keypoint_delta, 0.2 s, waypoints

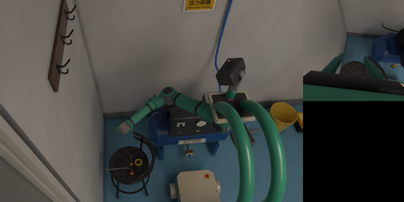R -192 1724 961, -14 87 48, 99 10 10, 84. Camera 2543, 2 82 58, 100 -2 0

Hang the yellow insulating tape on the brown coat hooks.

R501529458520507511521501484
